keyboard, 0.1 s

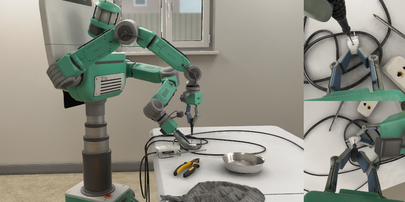R 180 306 1404, 0 100 0, -66 0 75, 16. L 151 410 1409, 68 72 -15, -22 0 -98, 17. Base. Camera 1168, 0 15 99, 100 1 0

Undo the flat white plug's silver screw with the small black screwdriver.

R> f3 x9 L> x7
